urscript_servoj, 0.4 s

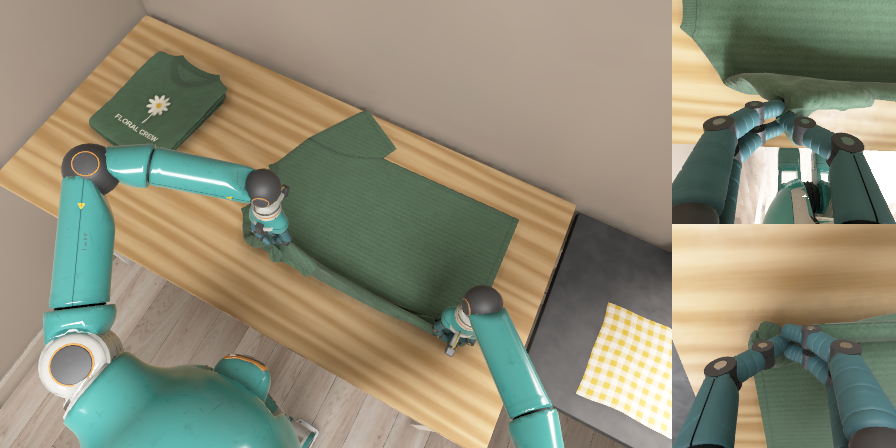R joints 83 76 -74 100 95 -83 -49, 465 -321 877, -10 -1 -100, -1 100 -1, 0, tips 0 -5 142, 12 6 145, -12 7 145. L joints 112 60 -94 105 -73 76 -25, 449 146 942, -8 0 -100, 1 -100 0, 0, tips 0 4 141, 12 -7 145, -12 -7 145. Torso joints 454. Base. Camera 184 -170 1958, 34 19 -92, 49 -87 0
servoj([1.4555, 1.3328, -1.2912, 1.7394, 1.6521, -1.4407, -0.8553]) # right
rq_move(255) # right
set_thumb([0.000, -0.005, 0.142]) # right
set_index([0.012, 0.006, 0.145]) # right
set_middle([-0.012, 0.007, 0.145]) # right
servoj([1.9619, 1.0544, -1.6463, 1.8409, -1.2794, 1.3261, -0.4332]) # left
rq_move(255) # left
set_thumb([0.000, 0.004, 0.141]) # left
set_index([0.012, -0.007, 0.145]) # left
set_middle([-0.012, -0.007, 0.145]) # left
set_torso([0.454])
set_base([0.000, 0.000, 0.0000])

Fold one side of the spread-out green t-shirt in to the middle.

servoj([1.4920, 1.2393, -1.2960, 1.5635, 1.6993, -1.5376, -0.9371]) # right
set_thumb([0.000, 0.013, 0.132]) # right
set_index([0.012, -0.010, 0.136]) # right
set_middle([-0.012, -0.010, 0.137]) # right
servoj([1.9539, 0.9778, -1.6515, 1.6269, -1.2046, 1.3894, -0.5798]) # left
set_thumb([0.000, -0.013, 0.131]) # left
set_index([0.012, 0.008, 0.137]) # left
set_middle([-0.012, 0.009, 0.137]) # left
set_torso([0.453])
set_base([0.000, 0.000, -0.0001])
